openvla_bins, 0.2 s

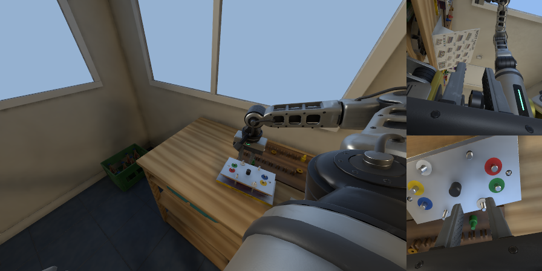R 178 100 571, 4 78 63, -85 -30 42, 32. L -251 239 224, 92 -23 32, 0 -80 -60, 25. Base. Camera 1324, 0 -81 -59

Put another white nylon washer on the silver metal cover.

153 116 154 128 129 129 73 128 128 128 128 128 128 57 128 128 128
